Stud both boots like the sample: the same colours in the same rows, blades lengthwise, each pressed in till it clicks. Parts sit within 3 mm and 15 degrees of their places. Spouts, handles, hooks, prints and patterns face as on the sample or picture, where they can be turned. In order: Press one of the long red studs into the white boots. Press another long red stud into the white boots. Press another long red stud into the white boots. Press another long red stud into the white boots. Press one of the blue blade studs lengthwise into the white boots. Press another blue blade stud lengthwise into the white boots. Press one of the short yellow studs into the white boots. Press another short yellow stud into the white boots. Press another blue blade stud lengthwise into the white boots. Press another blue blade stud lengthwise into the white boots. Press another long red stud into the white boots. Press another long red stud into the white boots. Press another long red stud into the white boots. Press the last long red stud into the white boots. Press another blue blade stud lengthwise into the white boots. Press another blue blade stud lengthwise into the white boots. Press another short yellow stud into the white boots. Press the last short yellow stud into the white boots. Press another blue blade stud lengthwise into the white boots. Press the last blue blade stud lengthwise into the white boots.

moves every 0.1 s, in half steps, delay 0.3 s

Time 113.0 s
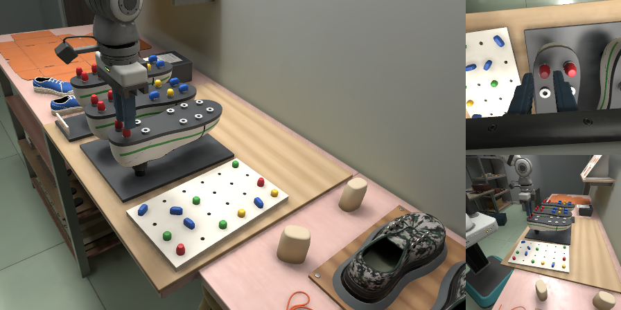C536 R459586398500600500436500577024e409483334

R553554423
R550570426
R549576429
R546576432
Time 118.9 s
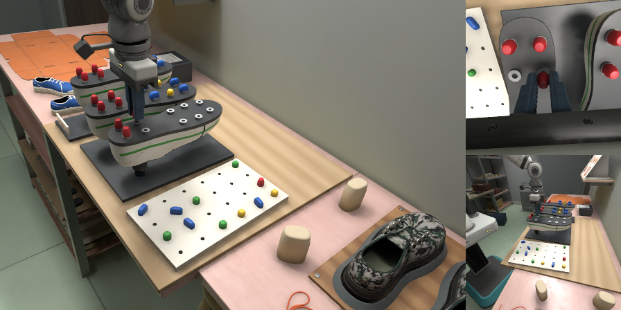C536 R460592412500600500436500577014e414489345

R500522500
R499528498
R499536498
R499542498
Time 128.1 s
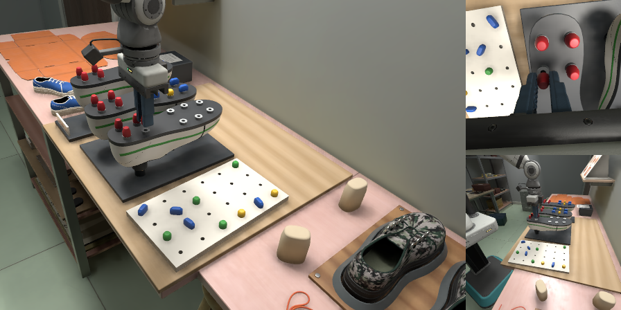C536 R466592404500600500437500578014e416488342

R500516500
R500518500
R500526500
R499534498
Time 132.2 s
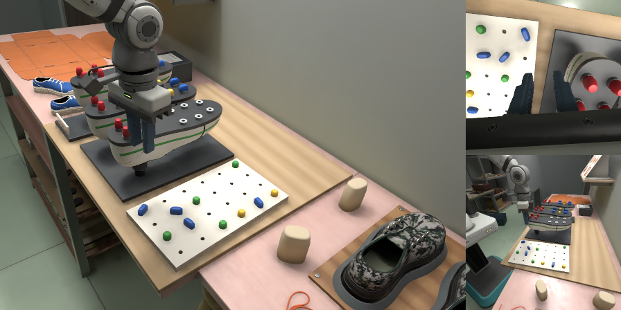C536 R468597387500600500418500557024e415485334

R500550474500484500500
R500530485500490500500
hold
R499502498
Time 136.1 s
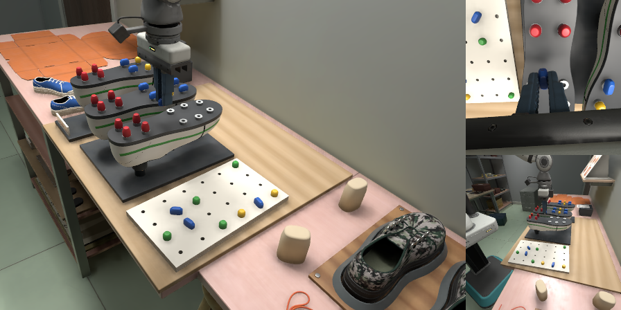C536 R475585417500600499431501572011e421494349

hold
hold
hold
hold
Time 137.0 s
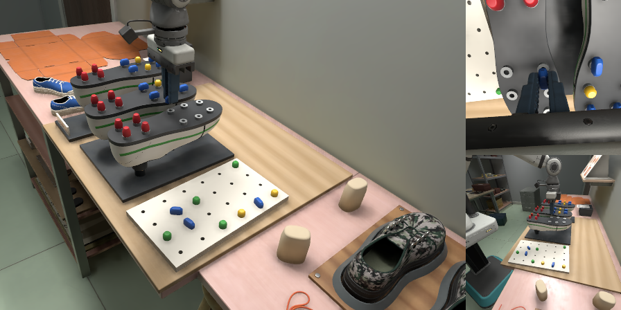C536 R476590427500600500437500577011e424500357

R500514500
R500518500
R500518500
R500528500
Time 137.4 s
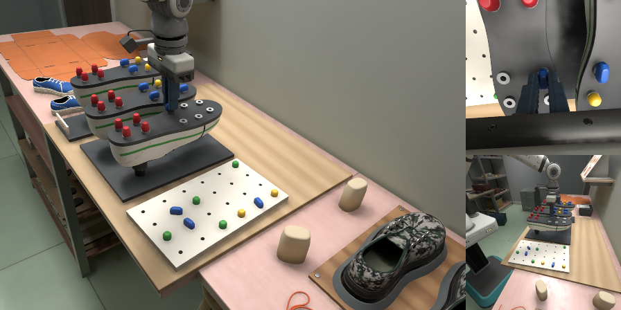C536 R476594427500600500437500577011e425501357

R500536500
R500544500
R500550500
R502552499
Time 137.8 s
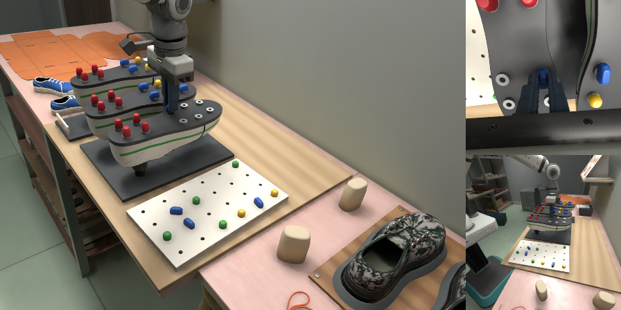C536 R476594427501600501437500577011e425502358

R502548499
R502534499
R502518499
R502508499
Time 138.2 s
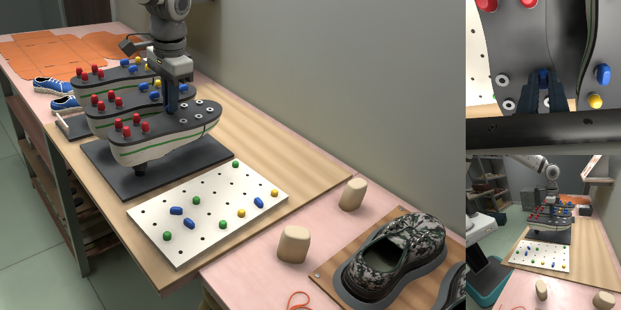C536 R476594427501600502437499577011e425502358

R503500501
R503498501
hold
hold
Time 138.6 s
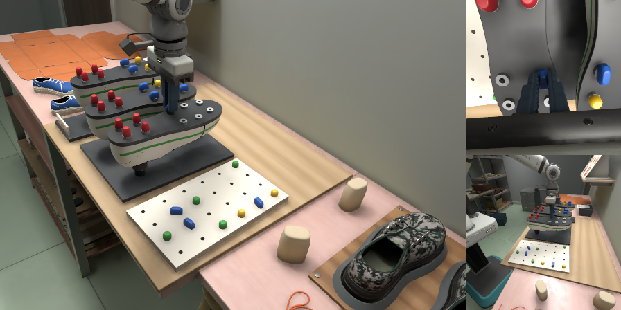C536 R476594427500600501437500577011e425502358

R500500500
hold
hold
hold
R500500500500500500513
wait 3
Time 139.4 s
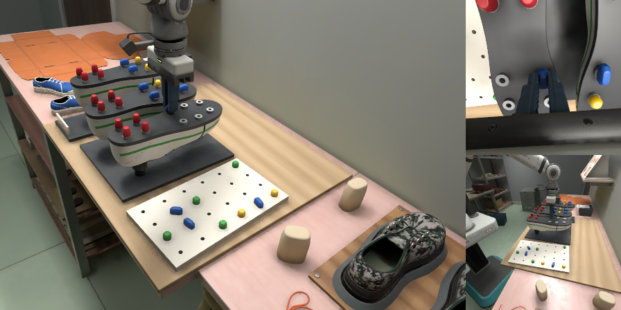C536 R476594427500600500437500577011e425502358

R500494500
R500482500
R500460496
R502434488
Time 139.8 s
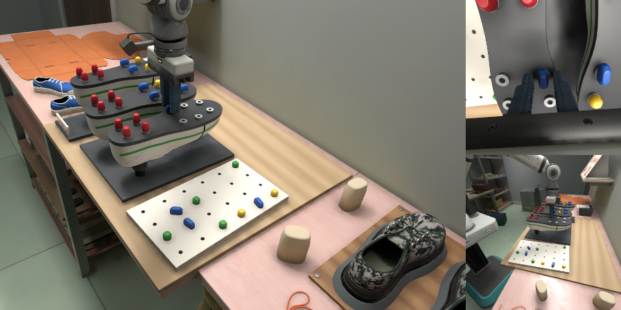C536 R476594427500600500437500577024e425502358

R505426470498504501500
R510448440498514501500
R516484416500524500500
R517522407500530500500
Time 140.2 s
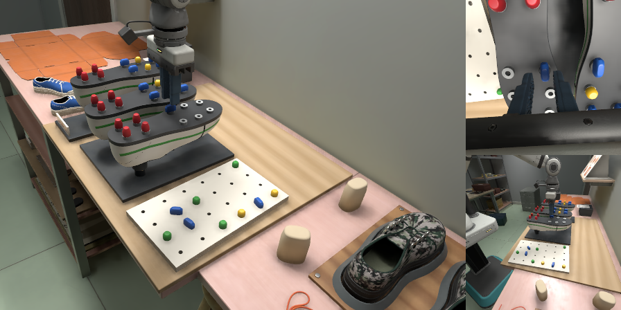C536 R476587426500600500437500577024e424499355

R515548412500532500500
R515564419498532501500
R515568423500532500500
R513572426500530500500
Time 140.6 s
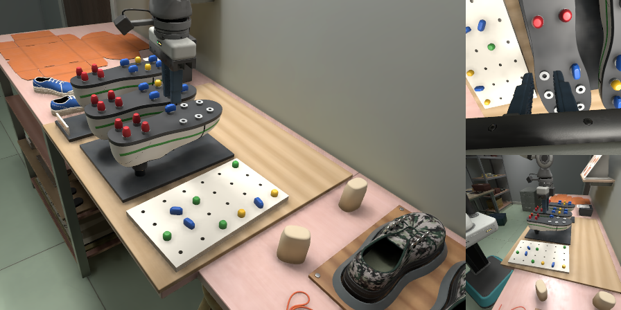C536 R479582411500600500449500586024e422492345

R510576429500530500500
R512580433500532500500
R510580438500532500500
R510574444497528499500
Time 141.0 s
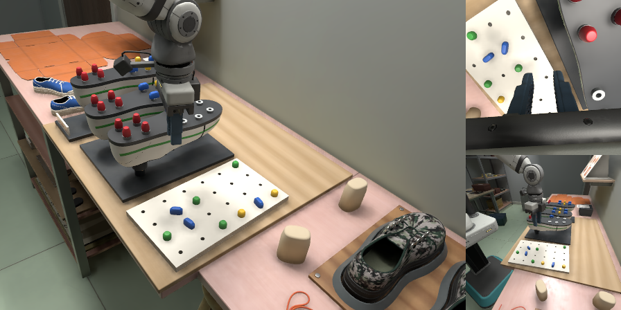C536 R482596395500600500469500595024e424491340

R507560454497522499500
R505542470500516500500
R502524482500510500500
R500510494
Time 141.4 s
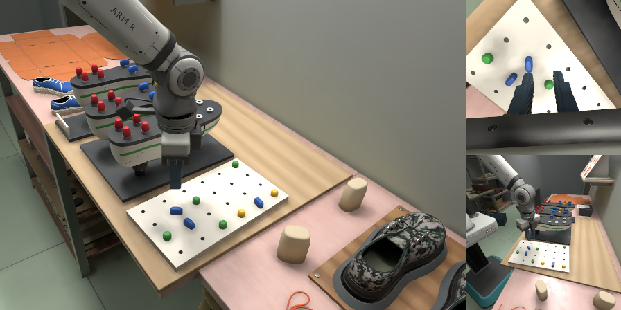C536 R485612382500600500491500600024e430493339

hold
R500500500
hold
hold
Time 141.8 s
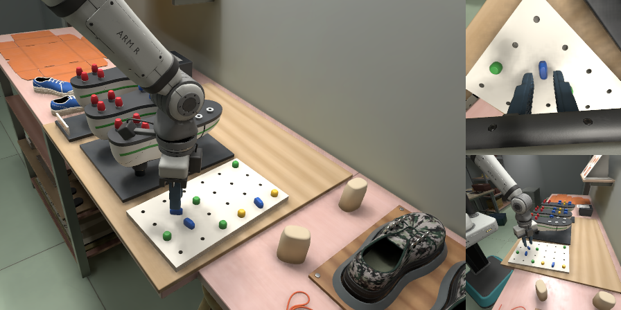C536 R486619377500600500499500600024e433495339

R500520500
R500538500500498500500
R500538500
R499520498
R499508498
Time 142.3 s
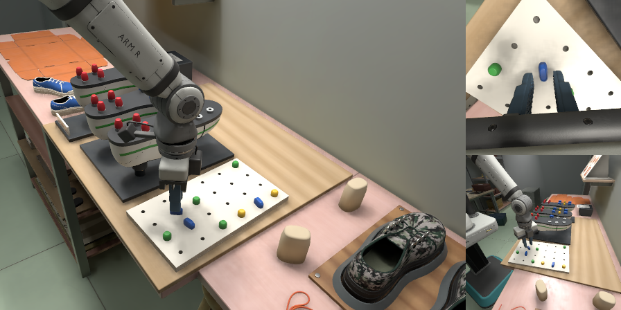C536 R486622377500600500499500600024e434496339

hold
hold
R500498500500500500476
hold
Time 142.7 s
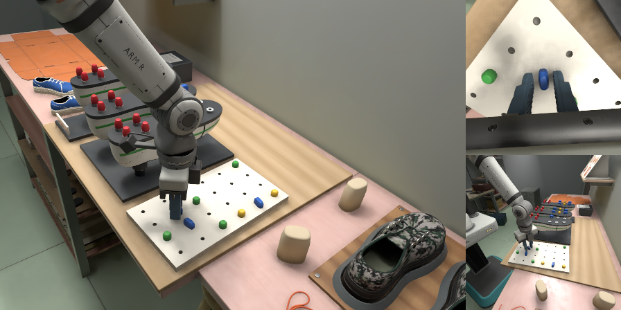C536 R486626377500600500498500600024e436498341

hold
hold
hold
hold
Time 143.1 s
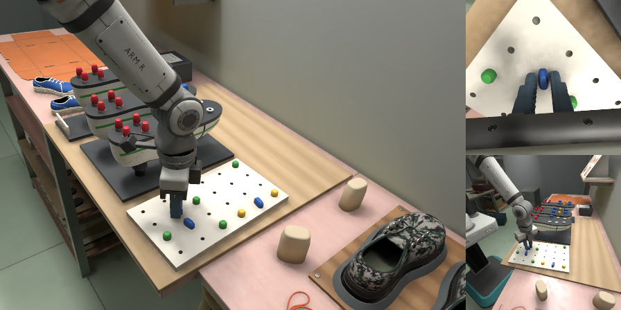C536 R486626377500600500498500600012e437498341

R500498500
R500486500
R499468503502496499500
R501440513502484499500
R500420526500474500500
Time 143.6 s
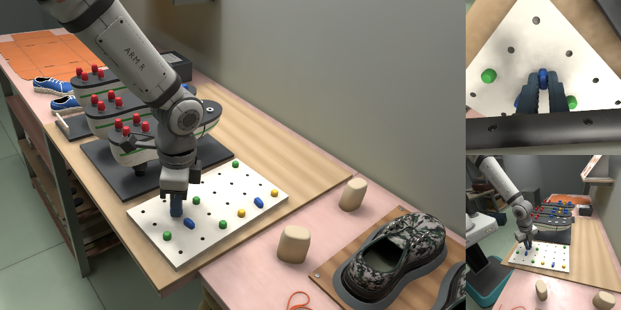C536 R486625377500600499498501600011e436498341

R501412545498466501500
R498416561498464501500
R499426574500462500500
R498434581500462500500
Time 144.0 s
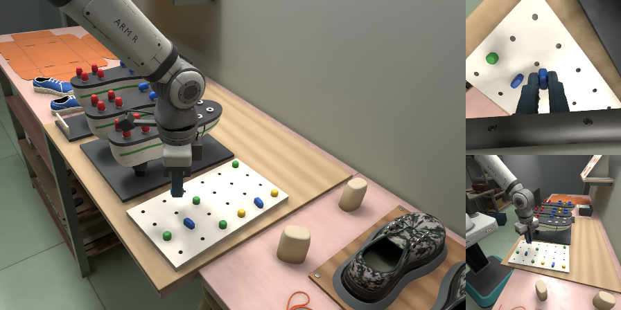C536 R486612381500600500485500599011e431494338

R498442587501464502500
R500448591501464502500
R498458587502466499500
R499468578502470499500
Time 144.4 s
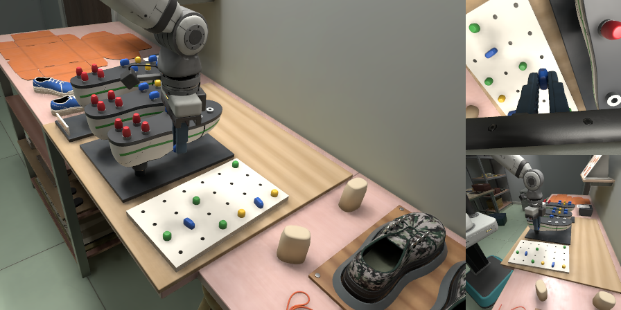C536 R485597396500600499459501591011e427492341

R498480559500480500500
R500490539500488500500
hold
R499498503
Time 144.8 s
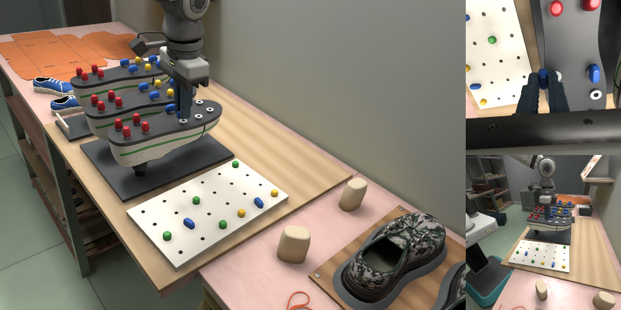C536 R485588413500600500439500580011e427496349

hold
R500500500
hold
hold
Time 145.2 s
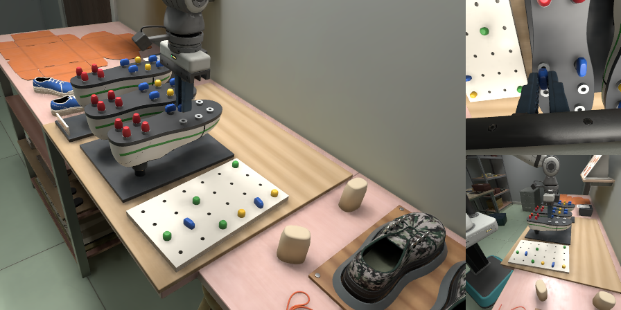C536 R484588417500600500437500577011e427498351

R500512500
R500524500
R500526500
R500520500
R500516500
R500514500
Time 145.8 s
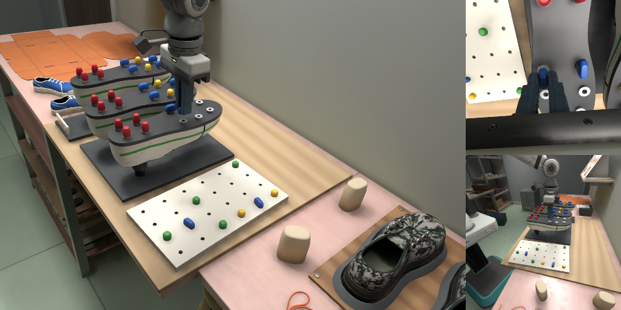C536 R485590417500600500437500578011e428499352

R500516500
R500518500
R500524500
R500532500
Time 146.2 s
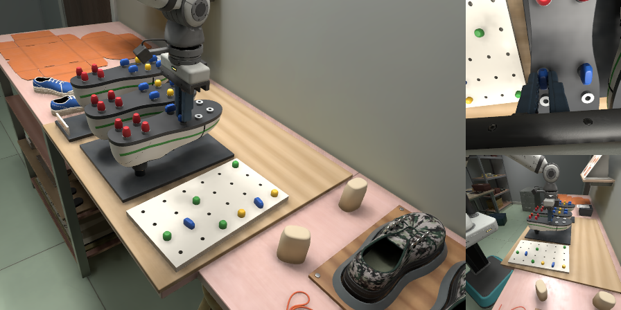C536 R485594417500600500437500578011e429500353

R500540500
R499548498499498503500
hold
R500544500
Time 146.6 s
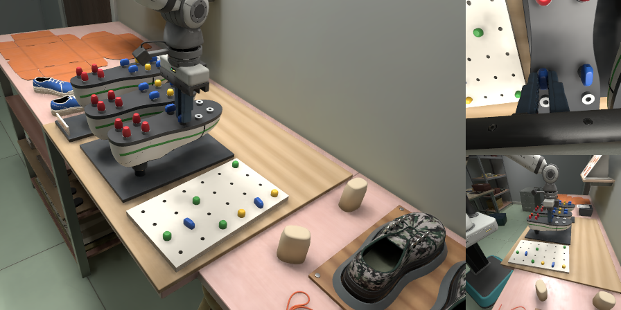C536 R485594417501600500437500578011e429500353

R500530500
R500516500
R500504500
R500496500
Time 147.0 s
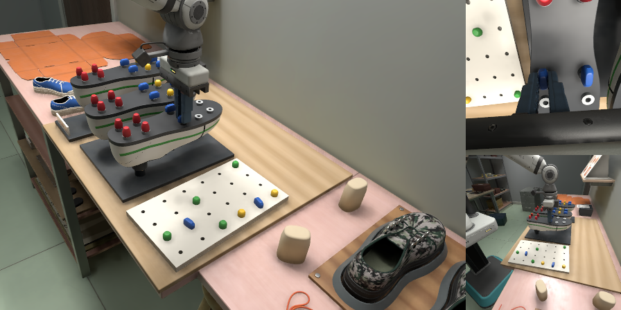C536 R485595417501600501436500577011e429500353

hold
R500494500
hold
hold
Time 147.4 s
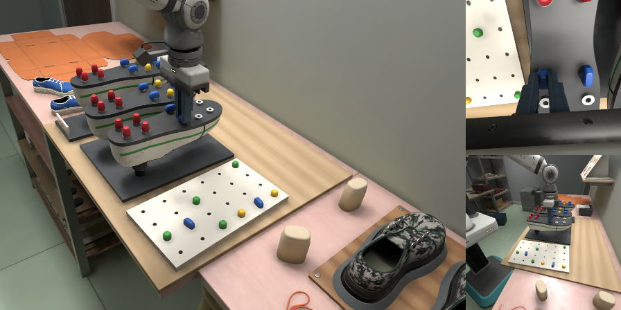C536 R485595417500600500436500577011e428500353

R500500500500500500500
hold
hold
hold
R500500500500500500500
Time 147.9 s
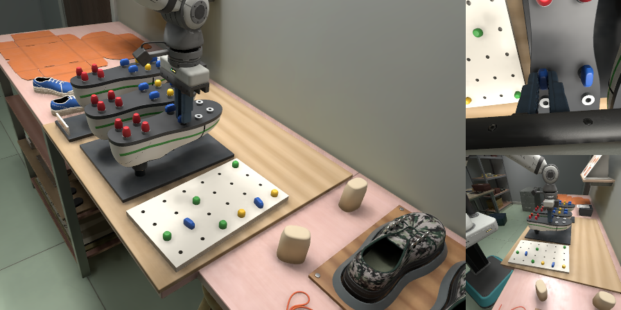C536 R485595417501600501436500577011e428500353

hold
hold
hold
R500500500500500500513
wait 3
R500496500
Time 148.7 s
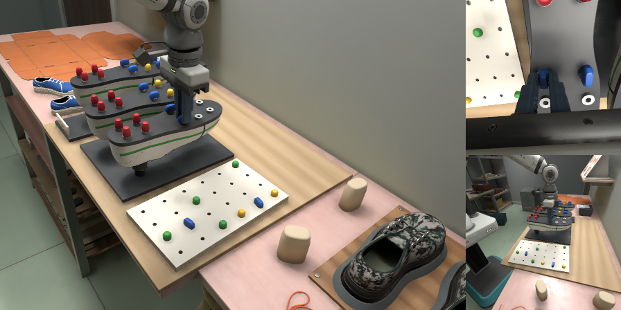C536 R485595417501600501436500577017e428500352

R500482500498500501500
R502462499
R504432494
R511414485
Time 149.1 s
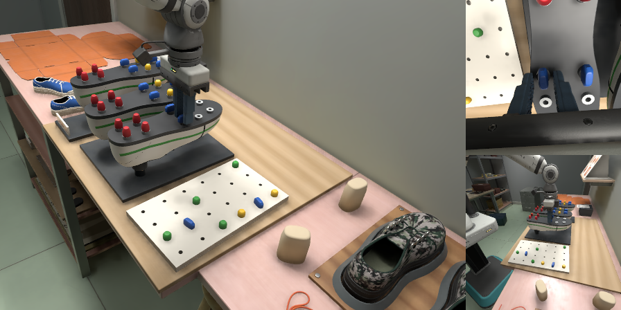C536 R485594417500600500436500577024e428500353

R531422464
R551452443
R561502432
R562544430
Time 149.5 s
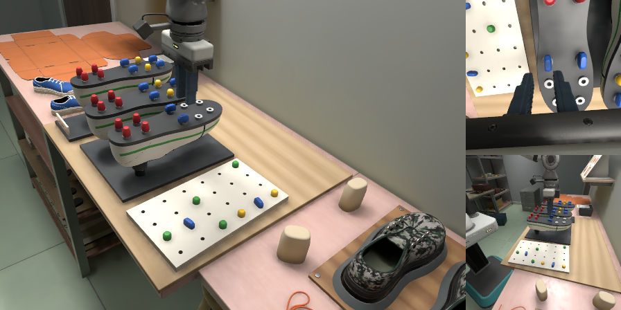C536 R486580415500600500436500577024e427497350

R558572434
R555580437
R550584441500500500500
R549586444
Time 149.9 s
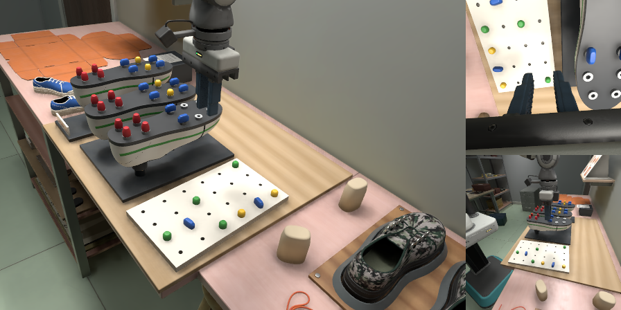C536 R499582401500600500436500577024e431496344

R547590445
R544588448
R540582454
R534572461
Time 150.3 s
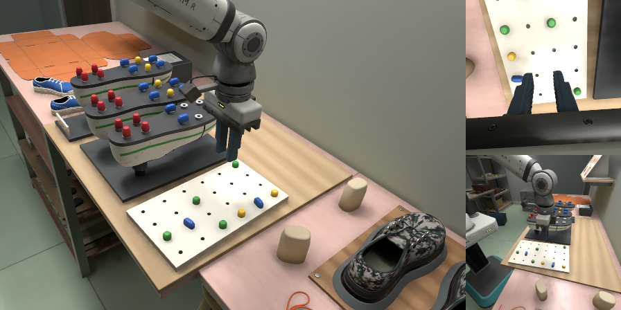C536 R510600389500600500436500577024e440501342

R523552471
R514530481
R505512491
hold
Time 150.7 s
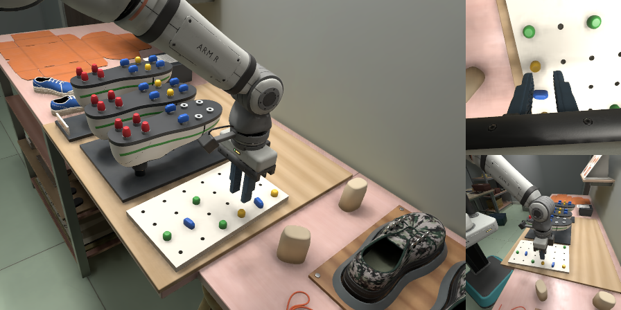C536 R518617379500600500436500577024e451510341

hold
hold
hold
R500502500
R500520500
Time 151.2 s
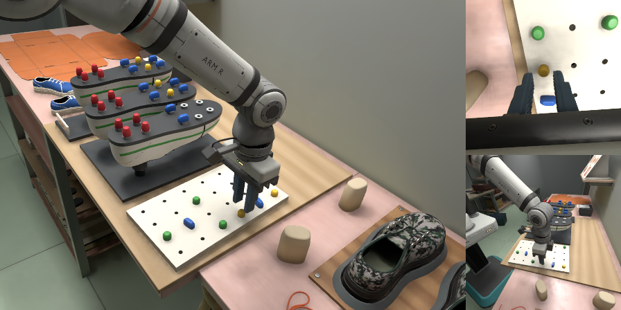C536 R519619378500600500436500577024e451510340

R500536500
R500534500
R500520500
R498508501
hold
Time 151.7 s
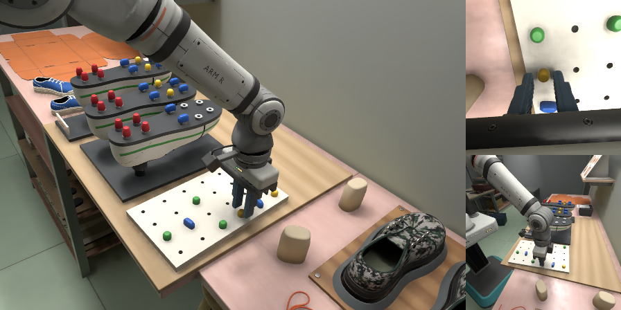C536 R519624378500600500436500577024e453512341

R500500500
R500498500500500500476
hold
hold
hold
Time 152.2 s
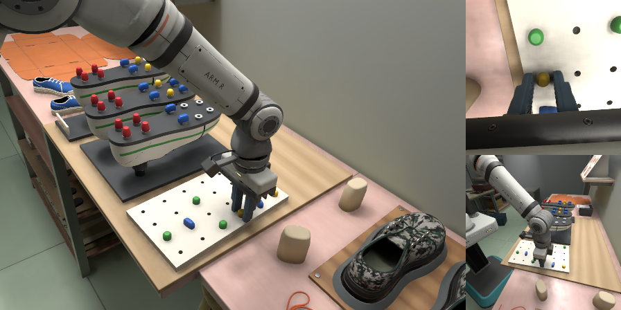C536 R519626379500600500436500577024e454513342

R500498500
R500486500
R499468503
R491442514
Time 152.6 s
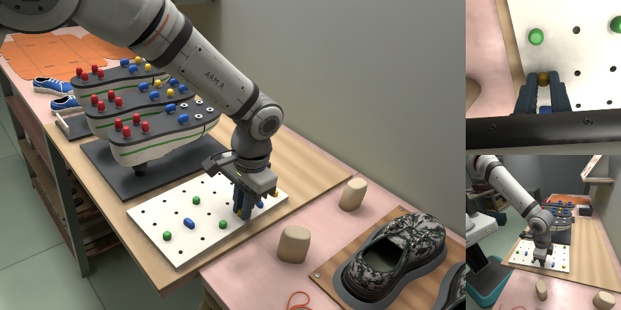C536 R519626379500600500436500577014e454513342

R480422532
R468416549
R462420560
R457428571
